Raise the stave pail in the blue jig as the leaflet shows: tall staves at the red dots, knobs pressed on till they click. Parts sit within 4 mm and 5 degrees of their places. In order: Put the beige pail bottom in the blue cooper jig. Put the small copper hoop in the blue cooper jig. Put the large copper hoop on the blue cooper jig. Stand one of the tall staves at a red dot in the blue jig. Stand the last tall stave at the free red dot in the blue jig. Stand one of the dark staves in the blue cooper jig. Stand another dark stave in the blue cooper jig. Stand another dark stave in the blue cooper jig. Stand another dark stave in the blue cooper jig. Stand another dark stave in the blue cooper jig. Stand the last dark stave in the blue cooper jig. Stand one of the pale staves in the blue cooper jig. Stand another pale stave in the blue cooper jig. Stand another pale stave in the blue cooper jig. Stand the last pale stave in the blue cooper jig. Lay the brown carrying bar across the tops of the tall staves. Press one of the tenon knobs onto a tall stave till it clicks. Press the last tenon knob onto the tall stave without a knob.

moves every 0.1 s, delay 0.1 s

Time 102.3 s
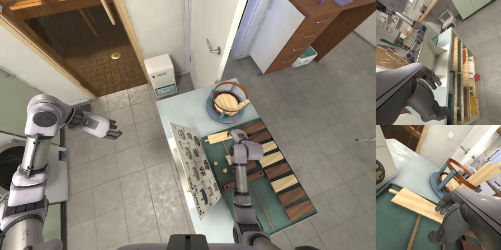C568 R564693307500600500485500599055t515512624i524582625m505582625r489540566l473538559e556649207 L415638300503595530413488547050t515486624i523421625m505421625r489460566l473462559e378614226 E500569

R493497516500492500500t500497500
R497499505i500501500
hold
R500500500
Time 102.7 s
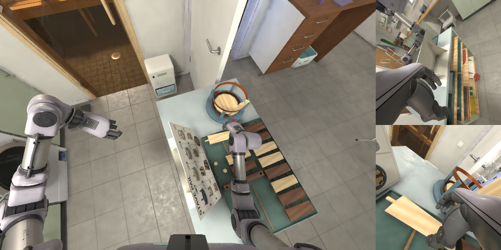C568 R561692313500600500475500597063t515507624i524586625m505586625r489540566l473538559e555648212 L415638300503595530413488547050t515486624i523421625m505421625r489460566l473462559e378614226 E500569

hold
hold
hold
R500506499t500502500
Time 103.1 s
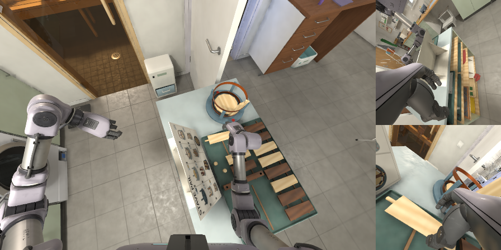C568 R561692313500600500475500597063t515507624i524586625m505586625r489540566l473538559e556648211 L415638300504595530413488547050t515486624i523421625m505421625r489460566l473462559e378614226 E500569

R500511498t500507500i500497500m500497500
R500515498t500502500i500499500m500499500
R500515499t500504500i500498500m500498500
R500515500t500498500
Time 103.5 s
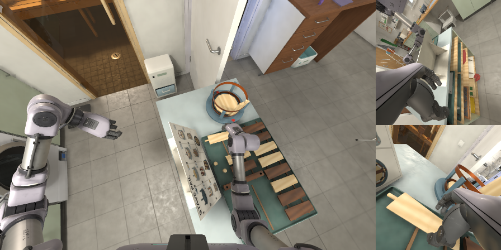C568 R561698313500600500475500597058t515511624i524584625m505584625r489540566l473538559e556648211 L415638300503595530413488547050t515486624i523421625m505421625r489460566l473462559e378614226 E500569

R500513499
R501508498
R501505496
R501504495
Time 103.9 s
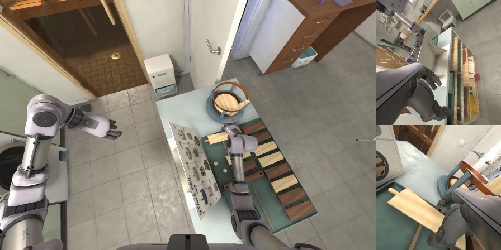C568 R561702312500600500475500597059t515510624i524584625m505584625r489540566l473538559e556649210 L415638300504595530413488547050t515486624i523421625m505421625r489460566l473462559e378614226 E500569

R501504495
R501504497
R501504498
R500503499
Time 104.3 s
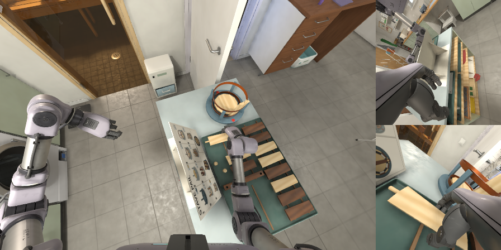C568 R562703310500600500475500597059t515510624i524584625m505584625r489540566l473538559e556649209 L415638300504595530413488547050t515486624i523421625m505421625r489460566l473462559e378614226 E500569

hold
hold
hold
R500499500t500504500i500497500m500497500 L501500502499498499500
Rt500505500i500495500m500495500 L503499505498496498500
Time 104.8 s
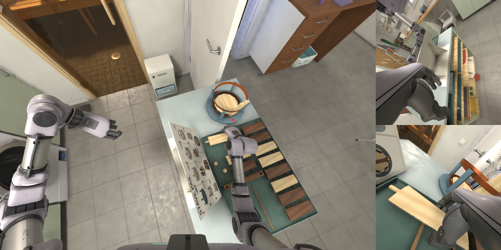C568 R562704310500600500475500597058t515510624i524583625m505583625r489540566l473538559e556649209 L416638300504595530412489546050t515486624i523421625m505421625r489460566l473462559e378614226 E500569

Rt500505500m500495500 L507498512496490496500
Rt500504500i500495500m500495500 L512497519493483494500
Rt500504500i500495500m500496500 L518496524490479492500
Rt500499500i500499500m500500501 L522494527488477490500
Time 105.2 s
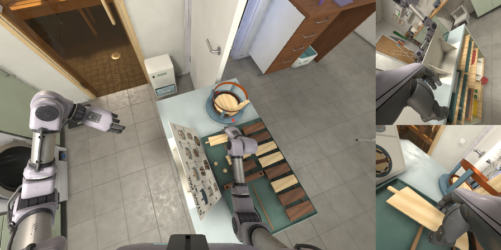C568 R562704310500600500475500597048t515515624i523578626m505577625r489540566l473538559e556649208 L420636307506598521404500527050t515486624i523421625m505421625r489460566l473462559e385619233 E500569

R500497501t501513498i500495499m500495499r500500499l500500499 L527491528486477489500
R500492501t502526495i499489498m500489497r500500497l500500497 L529490528485478489500
R499481501t503532492i499485497m500486495 L534487529484479488500
R496471503500501503500t502527494i499486498r500500497 L536485528483481488500
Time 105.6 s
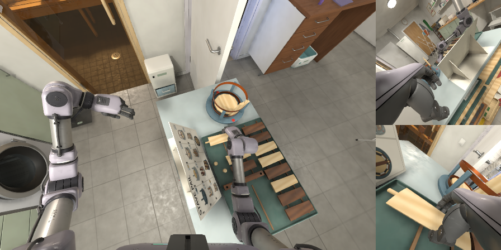C568 R562700311500600500475500597044t515518624i523577625m505577625r489540563l473538557e556649208 L433632318519598503402519493050t515486624i523421625m505421625r489460566l473462559e399624246 E500569

R485464511497503511500t502525495i499485498m500487497r500500497l500500498 L539482526482483488500
R474462519493504518500t502522495i499487498m500489497l500500498 L540481525481485488500
R464460524490504525500t502520496i499490498m500491498r500500497l500500498 L542478524481487489500
R457460525488503529500t502516498i499492499m500493499l500501498 L542477521481489490500
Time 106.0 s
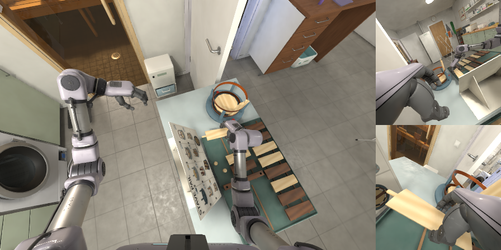C568 R551684317477597493480503598044t514517624i523577625m505576625r489540560l473538555e556648218 L451624328536591482411529465050t515486624i523421625m505421625r489460566l473462559e415624259 E500569

R453459524485501530500t502513498i500493499m500494499r500501497l500501498 L544476518481490491500
R452460522483499530500t502511498i500494499m500495499l500501498 L543475517481492492500
R451457519480496530500t501510498r500501498l500501498 L543473515481493493500
R454456516479494529500r500501498 L542473512482494494500
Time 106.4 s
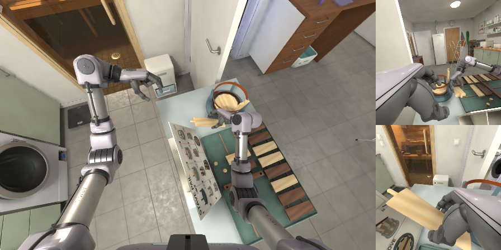C568 R530667325440575471475517595045t515516624i523577625m505576625r488541557l473539552e555643236 L469613334550578463419526447050t515486624i523421625m505421625r489460566l473462559e430620270 E500569

R456452514478492529500t501514498i499493499m500494499r500501499l500501499 L544472510481495495500
R459449512477491528500t502517497i499492499m500493498l500501499 L543472508482496495500
R465447510477490527500t502518497i499491499m500492498r500501500 L540477506484497496500
R472450508479490524500 L534486502487498498500
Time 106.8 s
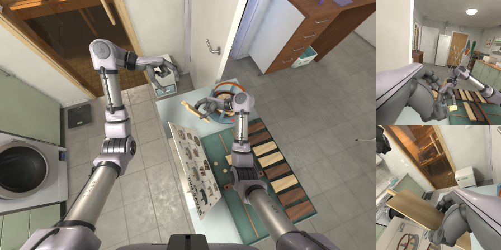C568 R512645329424534445454531583045t515517624i523577625m505576625r488543556l472540551e555635254 L488601337557563447424516437050t515486624i523421625m505421625r489460566l473462559e443614277 E500569

R483463505485492517500t502517498 L525500498492499499500
R492479503491496509500 L515510497496500499500
R497492501t502515498i499492499m500493499 L507512497
L502507498
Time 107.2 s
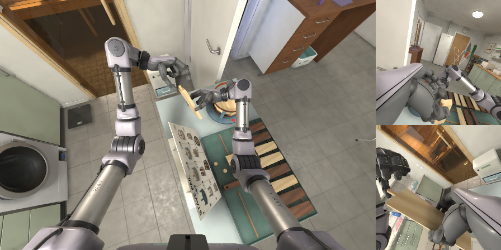C568 R507633330425512435442535574045t515517624i523577625m505576625r488543556l472540551e555629261 L495603336558557442425511435050t515486624i523421625m505421625r489460566l473462559e449614276 E500569

R499499501500500501500t501513498i499493499m500494499
L500501500
Rt501512498
Ri500494499
Rt501511498m500495498 Lt500497500i500501500m500501500
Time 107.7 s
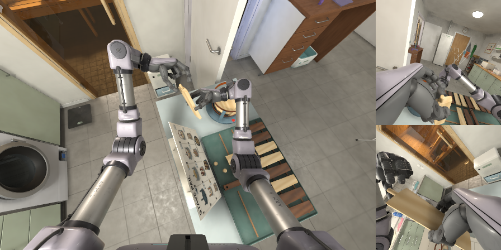C568 R507633330425512435442535574045t515516624i523577625m505576625r488543556l472540551e555629261 L495603336558557442425511435050t515486624i523421625m505421625r489460566l473462559e449615276 E500569

Rt501512498 L498503497501499499500t500494500i500505500m500505500
Rt501513498i500493499m500494499 L498506494502498498500t500491500i499508500m500508500
Rt502516498i499492499m500493499 L500509494502498498500t500489500i499510500m500510500
Rt502517497i499491499m500492499 L502510496502498498500t500489500i499511500m500511500
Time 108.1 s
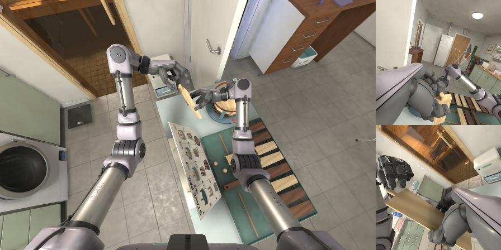C568 R507633330425512435442535574045t515517624i523577625m505576625r488543556l472540551e556629261 L495606334560557445426514434034t515478624i523428625m505429625r489460566l473462559e449618273 E500569

L503510498t500490500i499511500m500511500
Rt502516497 L503509499t500492500i499508500
Rt502515498i499492499m500493498 L503505499t501492498i500503499m500503499r500500499l500500499
L502503500t500501500i500501500m500501500r500501500l500500501
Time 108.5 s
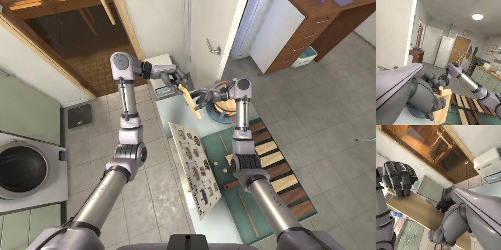C568 R507633330425512435442535574045t515517624i523577625m505576626r488543556l472540551e555629261 L496609334562557446427516433013t515467624i522439625m505439625r489460566l473462559e449621271 E500569

Rt501513498m500494498 Lt500501500i500501500
Ri500493499 L500501500t501490497i500506499m500506498r500500499l500500499
Rm500494499 Lt503476491i499511496m500511495r500500497l500500497
Lt504468486i499515494m500515493
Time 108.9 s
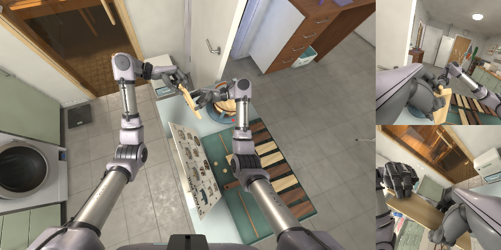C568 R507633330425512435442535574045t515517624i523577625m505576625r488543556l472540551e555629261 L496609334562557446427516433010t515465624i522440625m505440625r489460564l473462558e450621271 E500569

Lt503472487m500514493r500500497l500500497 B500500499
Lt503473488r500500497 B501498492
Lt503474489i499514495m500513494l500500498 B503496480
R502500500 Lt503476490i499513495r500500497l500500498 B504494464
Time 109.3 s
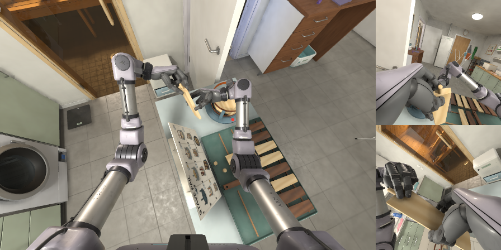C568 R506633330425512435442535574045t515517624i523577625m505576626r488543556l472540551e556629261 L496610334562557446427515433009t515464623i522441625m505440625r489460561l473462555e450621271 E500569

Lt503477491i499512496m500512495l500499498 B506492450
Lt503479492i499511496m500511495r500499497l500499498 B507490440
Lt503481492m500510495l500499498 B508489432
Lt503482493i499510496r500499498l500499498 B508488426
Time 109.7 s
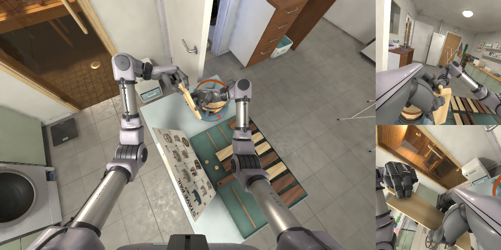C568 R507633330425512435442535574045t515517624i523577625m505576626r488543556l472540551e556630261 L496609334562557446427515433009t515465624i522440625m505440625r488459557l473461553e450621271 E500569

Lt502483494i499509497m500509496r500499499 B508488425
Lt502482493r500499499l500499499 B508488427
Lt502481493i499510497m500509496r500498499l500499499 B507489431
B507490438
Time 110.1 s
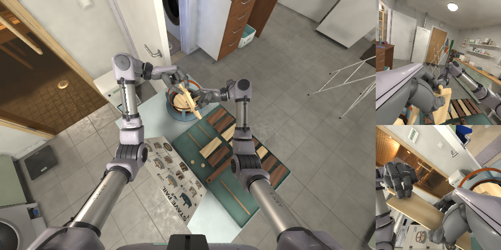C568 R507633330425512435442535574045t515517624i523577625m505576626r488543556l472540551e556630261 L497609334561557446427515433009t515465624i522441625m505440625r488458556l472460551e450621271 E500569

B506491449
B504494463
B502496477
hold
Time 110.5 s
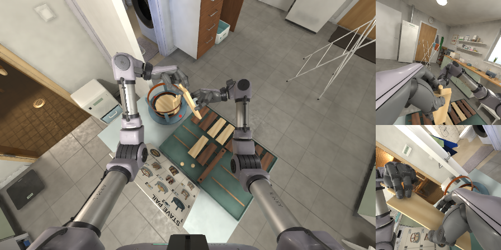C568 R507633330425512435442535574045t515517624i523577625m505576626r488543556l472540551e555630261 L497609334562557446427516433009t515465624i522441625m505440625r488457556l472460551e450621271 E500569

Lt503482493i499509496
hold
hold
Lt503481493i499510497
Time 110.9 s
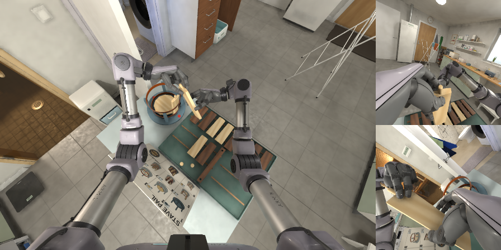C568 R507633330425512435442535574045t515517624i523577625m505576626r488543556l472540551e556630261 L496610334562557446427515433009t515465624i522441625m505440625r488457556l472460551e450621271 E500569

Lt503479492i499511496m500510495
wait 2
R500498500t501508499i500495499m500496499 L500498500
R500496500t500502500i500499500m500499500 L500496500
Rt500499500i500501500m500501500
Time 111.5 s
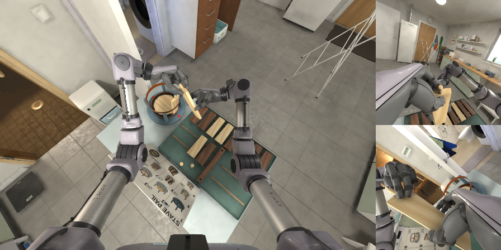C568 R507632330425512435442535574045t515516624i523577625m505576626r488543556l472540551e555629261 L496609334562557446427516433009t515465624i522441625m505440624r488457556l472460551e450621271 E500569

hold
Rt500499500i500501500m500501500
R501500501i500501500m500501500
R506499506t500496500i500504500m500504500
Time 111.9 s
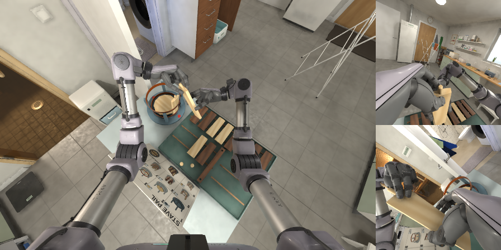C568 R507632330425512435442535574049t515515624i523579625m505578626r488543556l472540551e556629261 L496609334562557446427516433009t515465624i522441625m505440624r488457556l472460551e450621271 E500569

R512499511t500493500i501507500m500507500r500498504l500499503 L500499501
R517501515502500499500t500493500i501507500m500507500r500499505l500499504 L498496506498497502500
R518507517505501497500i500504500r500499505l500499504 L495491512496493506500
R514522514512502494500i500501500r500499505l500499505 L489481525492484511500
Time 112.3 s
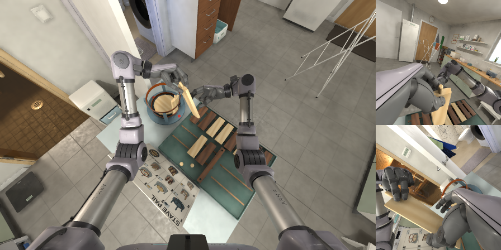C568 R513633336425515436443533575063t515508624i524587625m505586626r488542561l473539554e560625266 L495607336562558447430511429009t515465624i522441625m505441624r488457556l472460551e450619273 E500569

R507537509519502490500r500499505 L483473536488475515500
R503547505523501487500r500499504l500499504 L477469542487469516500
R503549503525500485500 L474470542488466514500
R506549502526498484500 L471473541490464512500
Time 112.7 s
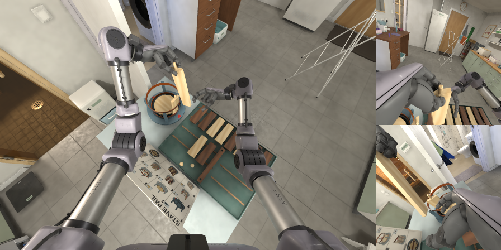C568 R516652339429546447448518584065t515507624i524587625m505586626r489540566l473538559e557628264 L487595353568564463465485408009t515465624i522441625m505441624r488457556l472460551e451607281 E500569

R509547501525497483500 L468478538491463511500
R511545500524495481500 L464486536493462510500
R512541500523494480500 L461495534495461509500
R514537499522492480500 L457509530497461509500
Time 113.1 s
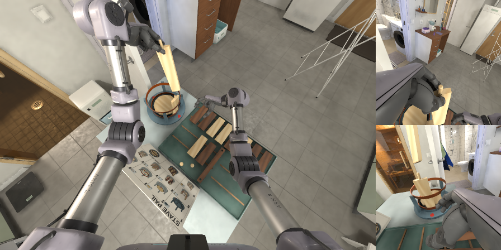C568 R521672340449578464445502583065t515507624i524587625m505586626r489540566l473538560e553632258 L472590370571571494519473406009t515465624i522441625m505441624r488457556l472460551e452599285 E500569

R515534499521491480500 L455521526500462510500
R517531499520490479500 L454536520502464511500
R517529498519489479500 L457546513504469511500
R517524498517489480500 L464553506504476511500
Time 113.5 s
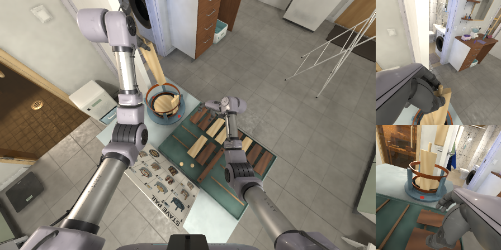C568 R529686341479597485433497574065t515507624i524587625m505586626r489540566l473538560e549636252 L453602380555579528566480427009t515465624i522441625m505441624r488457556l472460551e454606281 E500569

R516520498515489481500 L472554501504483510500
R512513499510492486500 L483550500502490506500
R506507500506495492500 L492545501501496503500
R503503501 L496541503
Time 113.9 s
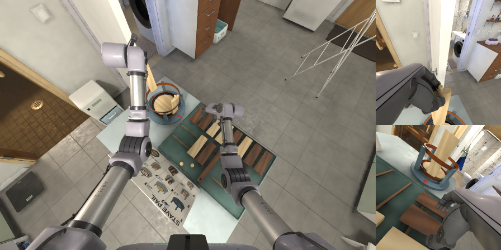C568 R535692341499600499424500565065t515507624i524587625m505586626r489540566l473538560e547638248 L444623381542582538578489438009t515465624i522441625m505441624r488457556l472460551e455616274 E500569

R501501500 L496539503501500501500t502480492m500509497
L495538503501500502500
L495535503502500502500
L497526502
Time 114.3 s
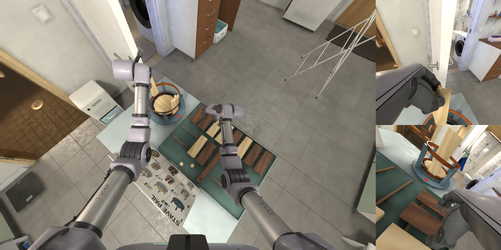C568 R535693341500600500424500565065t515507624i524587625m505586626r489540566l473538560e547638248 L443639383540583539578491438009t515465624i522441625m505440625r488457556l472460551e453621270 E500569

L498516501
Lt502481493
L500501500
hold
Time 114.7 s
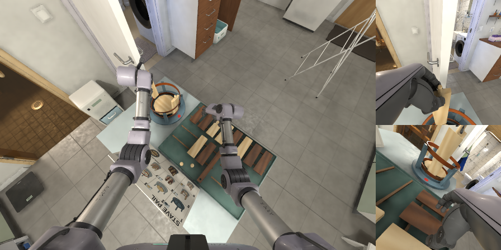C568 R535693341500600500424500565065t515507624i524587625m505586626r489540566l473538560e547638248 L442643383540583540578492438009t515465624i522441625m505441625r488457556l472460551e453622269 E500569

Lt502482493i499510496m500508496
Rt500502500i500499500m500498500
R499502501t500505500i500495500m500495500 L501502501500499502500
R498505500 L503506502499499503500
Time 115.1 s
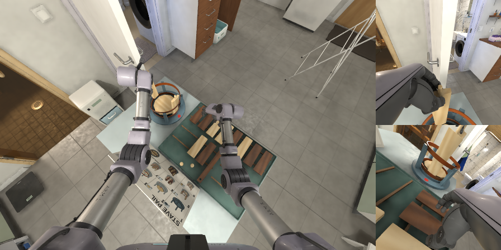C568 R535693341500600500424500565061t515509624i524585625m505584626r489540566l473538560e547638248 L442643383539583540578493438009t515465624i522441625m505441625r488457556l472460551e453622269 E500569

R498506500t500505500i500498500m500498499 L503508502t502481493m500509496
R498507500t501513499i500494500m500494499r500500498l500500498 L500508502
R498510501t500501500i500499500m500499500r500499500l500499500 L496507502
R499513500t500497500m500501500r500500501 L494506503
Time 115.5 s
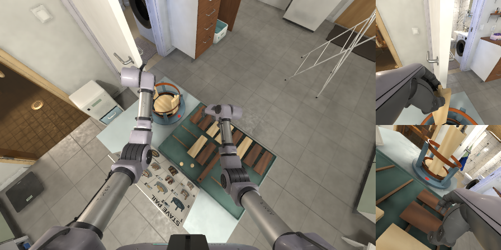C568 R534696341500600500424500565046t515518624i523579626m505579625r489540565l473538558e546637248 L442647384537584539579493439009t515465624i522441625m505441625r488457556l472460551e454622270 E500569

R500514500l500500501 L497505502
R500513500t500497500 L501507500
R500511500 L503509498500500499500
R500509500 L502511498499500499500
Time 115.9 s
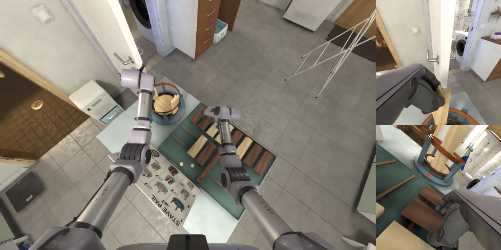C568 R534702341500600500424500565054t515512624i524581625m505582625r489540566l473538559e547637249 L442650384538584539579493439009t515465624i522441625m505441625r488457556l472460551e453622269 E500569

R500506500 L499513500499500499500
R500504500 L498513502499500498500
R500502500 L498509502
hold
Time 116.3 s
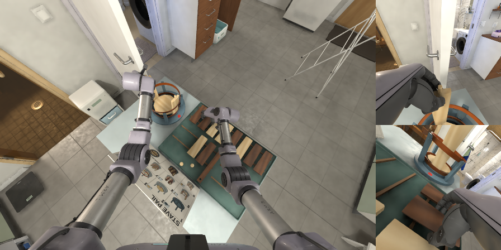C568 R534703341500600500424500565054t515512624i524581625m505581625r489540566l473538559e547637249 L442655384540584538579490439009t515465624i522441625m505441625r488457556l472460551e452622270 E500569

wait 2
Rt500504500i500497500m500497501 Lt501490497i500506498m500505498
Rt500506500i500495500m500496500 L500499500t501500500i500501500m500501500
Rm500495500 Lt500501500i500499500m500499500
Rt500504500i500496500m500495500 L500499500i500499500
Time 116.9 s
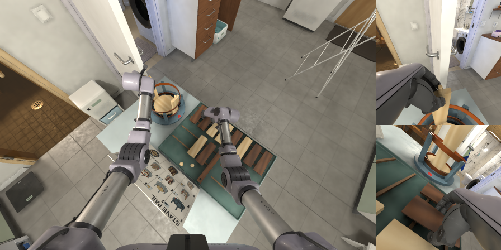C568 R534703341500600500424499565048t515516624i523578625m505579625r489540566l473538559e547637249 L442655384540584538579491439011t515467624i522440625m505440625r488457556l472460551e452622270 E500569

Rt501506500m500498500r500500499 Lt500500499i500499500m500499500
Rt501520496i499490498m500493498r500500497l500500498 L500497500i500499500m500499500
R500498499t503532492i499485497m500487496 L499487501t500505500i500495500m500495500
R500492500t502530492r500500497l500500497 L498474502t500510501i501491500m500491500r500502504l500501504
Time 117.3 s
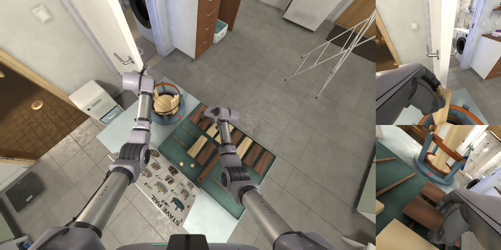C568 R534703341500600500424500565044t515518624i523577625m505577625r489540564l473538558e547637249 L442654384540584538579491439014t515468623i522438625m505438625r488457556l472460551e452621270 E500569

R499481501t503527493i499484497m500486497r500500497 L499463502499501499500t500512501i501488500m500489500r500501505l501503505
R496473501498502502500t503524494i499486497m500488497l500500498 L504459500498504497500t500512500i501488500m500489500r500501505l501502506
R488469499492505510500t503521495i499488498m500489497r500500497l500500498 L520461495497512492500t500510500i501490500m500490500r500501506l500501505
R479469498486508517500t502518496i499489498m500491498l500500498 L538469488496521487500
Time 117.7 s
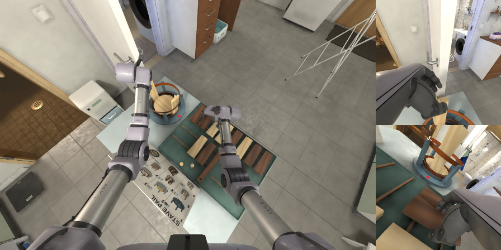C568 R533695341497600498425499567043t514518624i523576625m505576625r489540561l473538556e546637249 L443638384544583535576487436041t515481624i523425625m505425625r488458561l473463556e452618273 E500569

R473466499481510522500t502516497i499491499m500492498r500501497l500500498 L551472481496528485500r500501504l500500502
R470463498477511526500t502515498m500493499r500501497l500501498 L556473476498533485500
R470459497475510526500i499492499m500494499l500501498 L555472471501536486500
R472455496473508525500t501514498r500501498l500501498 L552471467503536487500
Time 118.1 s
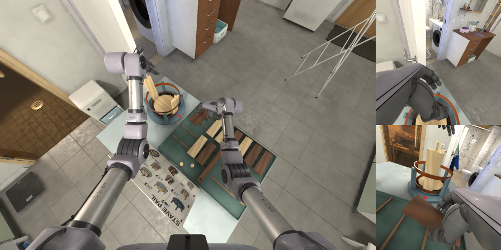C568 R520680339464590474436497577044t515517624i523576625m505576625r488541557l473538553e548634255 L464626375568572509541473413050t515486624i523420625m505420625r489460566l473462559e452617274 E500569

R473449495470506525500 L548468463506537488500
R478446494470503523500r500501499l500501499 L543468461508537489500
R481440492468501522500 L539467456511538489500
R486439491468498519500 L532468455512536490500
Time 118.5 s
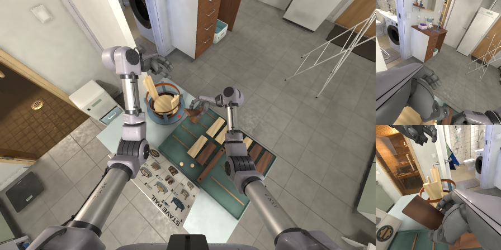C568 R509658335436556447441510580044t515517624i523576625m505576625r488542556l472539551e551629262 L484613358575562477487480403050t515486624i523420625m505420625r489460566l473462559e452618273 E500569

R490439490469495516500 L526470453513535491500
R495443490472493513500 L522474455514533492500
R498460493480494509500 L517490464511525494500
R500478496488496505500 L513506475507516496500
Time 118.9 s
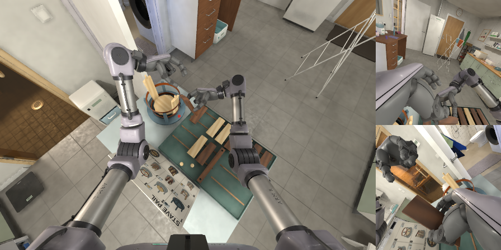C568 R505632330433515427432528568044t515517624i523576625m505576625r488543556l472539551e554624267 L494601338566561456443502418050t515486624i523420625m505420625r489460566l473462559e452619272 E500569

R500491498 L508513486503508498500
L505510494
R500500500500500501500
L500502501
